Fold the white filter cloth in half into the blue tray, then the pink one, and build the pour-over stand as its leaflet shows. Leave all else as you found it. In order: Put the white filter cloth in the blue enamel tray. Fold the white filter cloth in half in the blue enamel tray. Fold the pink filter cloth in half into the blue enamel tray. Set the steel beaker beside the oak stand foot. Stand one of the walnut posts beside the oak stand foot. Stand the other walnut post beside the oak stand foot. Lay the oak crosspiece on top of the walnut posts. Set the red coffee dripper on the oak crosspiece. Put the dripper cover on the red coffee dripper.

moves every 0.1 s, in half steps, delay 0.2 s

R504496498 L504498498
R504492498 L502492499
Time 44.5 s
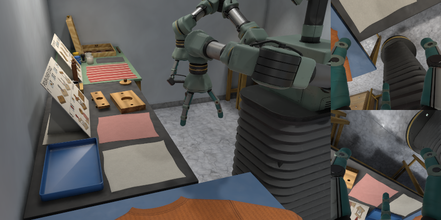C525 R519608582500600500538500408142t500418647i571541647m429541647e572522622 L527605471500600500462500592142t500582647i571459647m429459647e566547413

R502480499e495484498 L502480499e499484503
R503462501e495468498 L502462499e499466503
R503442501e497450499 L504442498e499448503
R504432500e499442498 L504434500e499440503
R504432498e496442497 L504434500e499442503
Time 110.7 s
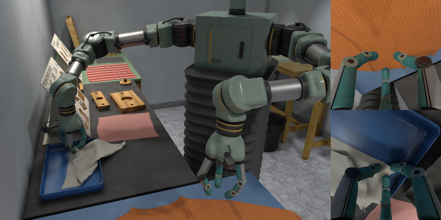C525 R410647483502600499484501599019t500483646i516509646m485509646e428560546 L532617388490598486408485464037t500526647i523487647m477487647e608552409

R509500500t500504500i496498500m503498500
Rt500504500i496498500m503498500
R507500501t500504500i496498500m503498500
R507500501t500504501i496498500m503498501
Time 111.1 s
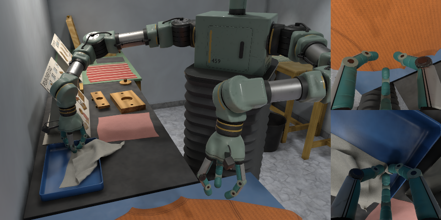C525 R411647483502600499484501599009t500488646i511507647m489507646e428560546 L532617388490598486408485464037t500526647i523487647m477487647e608552409

Rt500504501i496497500m503498501
Rt500505500i495497500m504497500
Rt500506499i494496499m505496499
Rt500503499i496498498m503498499
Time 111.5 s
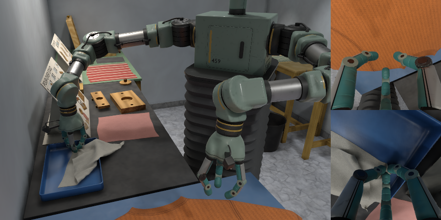C525 R411647483502600499484501599005t500492648i510506648m491506648e428560547 L532617388489598486408485464037t500526647i523487647m477487647e608552409

Rt500508496i490494494m509494495
Rt500513493i484491490m515490491
Rt500516491i480489487m518488488
Rt500515492
hold
R504502503
R504492503496500509500
R506482503491500521500
R506478503485500528500
R508476503483500532500
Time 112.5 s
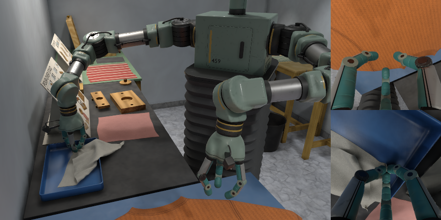C525 R411647483500600498484501599003t500493648i509506648m492506648e428559548 L532617388490599486408485464037t500526647i523487647m477487647e608552409

R506480503482500530500i481488488
R506484503480500531500
R505488502480500531500
R505488502480500531500
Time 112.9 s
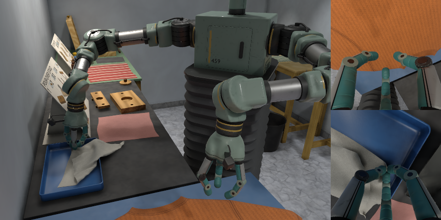C525 R412644483483598489483508598003t500493648i509506648m492506648e427558556 L532617388490598486408485464037t500526647i523487647m477487647e608552409

R505490502482500530500
R505490502483500527500
R505492502488500520500
R505494502492500511500
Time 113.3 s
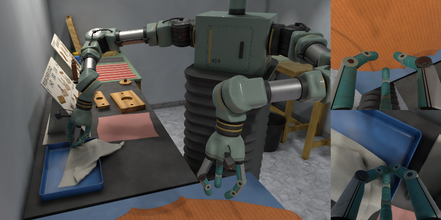C525 R411642483466592479481515597002t500493648i509506648m492506648e428559561 L532617388490599486408485464037t500526647i523487647m477487647e608552409

hold
hold
hold
L529502491499506498500t500499500i499501500m500501500
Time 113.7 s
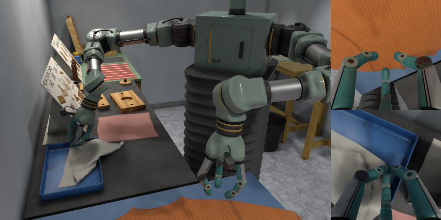C525 R412642483460588475480518596002t500493648i509506648m492506648e428559562 L532617388490599486408485464037t500526647i523487647m477487647e608552409

L560506477498512496500m501501500
L599512461497522495500
L622516449498526492500
L639518443498530492500
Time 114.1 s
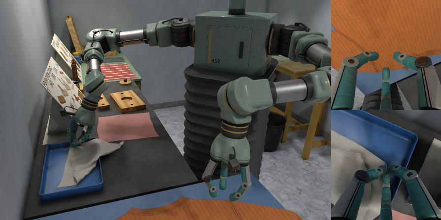C525 R412642483461588475480519596002t500493648i509506648m492506648e428559562 L539618385490599486406486469035t500525647i522488647m478487647e614552409

L646520442499532489500
L647520441497534490500
L646520442497534490500
L641518442497532490500
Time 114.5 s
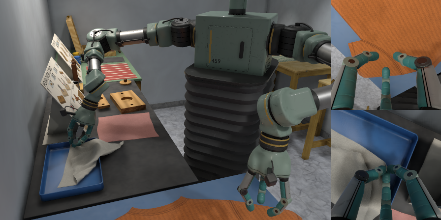C525 R412642483460588475480518596002t500493648i509506648m492506648e428559562 L562622376493599487401491486034t500525647i522488647m478488647e630551411

L636518445500530491500
L615514453498526492500
L592512465499520494500
L557506479
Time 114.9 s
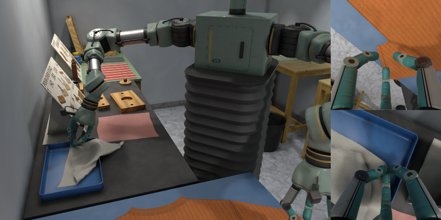C525 R412642483460588475480518596002t500493648i509506648m492506648e428559562 L584625366496599487400496504034t500525647i522488647m478488647e643551414

L529502491499506498500
hold
hold
hold
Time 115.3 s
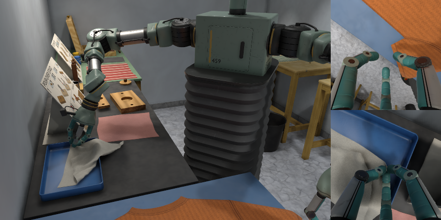C525 R412642483460588475480518596002t500493648i509506648m492506648e428560562 L591626363496599486400498509034t500525647i522488647m478488647e647552415

hold
R502498499
R503498496 B500500499
R503498494 B500500498
R503496494500498500500 B500500496
R504496491 B500500495
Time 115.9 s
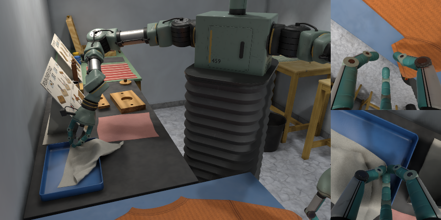C525 R412642483460588475480518596002t500493648i509506648m492506648e428560561 L591626364497599486400498509034t500525647i522488647m478488647e647552415

R505496488500496500500 B500500494
R508498485 L501496502 B500500494
R509498482500496500500 B501500493
R509498479500496500500 B501500492
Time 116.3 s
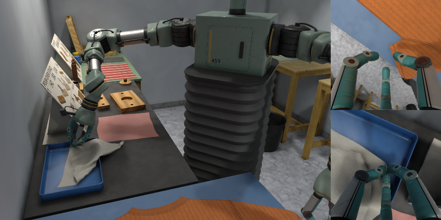C525 R412642483461588475480518596002t500493648i509506648m492506648e428560562 L589626363496599486401498511034t500525647i522488647m478488647e645552414

R509496477500496500500 B500500490
R509496475500496500500 B500500489
R511496474500494500500 B500500489
R514496470500494500500 B501500488
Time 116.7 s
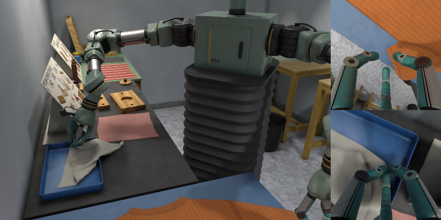C525 R412642483461589475480518596002t500493648i509506648m492506648e429560562 L584626363496599487401498513034t500525647i522488647m478488647e642552412

R515498468500494500500 B500500487
R515498465498494501500 B501500486
R516498462498492501500 B501500485
R516498462500492500500 B501500484
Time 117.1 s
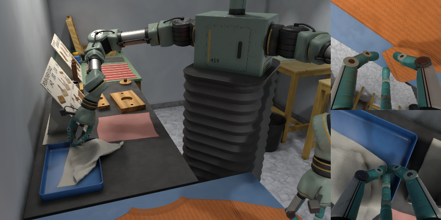C525 R412642483461589475480518596002t500493648i509506648m492506648e429561563 L578626362496599487401498516034t500525647i522488647m478488647e637552409

R517498459500492500500 B500499483
R518496457500492500500 B500499483
R520496456500492500500 B501500482
R518496452500490500500e498498449 B501500481
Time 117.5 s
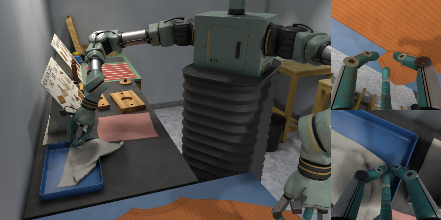C525 R412642484460588475480518596002t500493648i509506648m492506648e430562564 L570626362495599487402498521034t500525647i522488647m478488647e631552406

R520498449500490500500 B501500480
R522498448500490500500 B501500479
R522496448500490500500 B501500479
R524496447500490500500 B501500478
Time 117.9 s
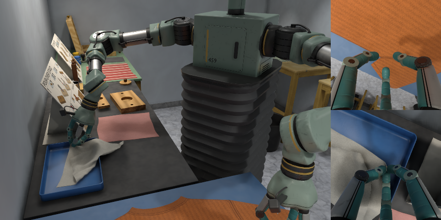C525 R411642483461589475480518596002t500493648i509506648m492506648e431562563 L561626362494599487403498526034t500525647i522488647m478488647e624552403

R523496445498488501500 B500500478
R524498442498488501500 B500500477
R525498440498488501500 B501499476
R525498440500488500500 B501500475
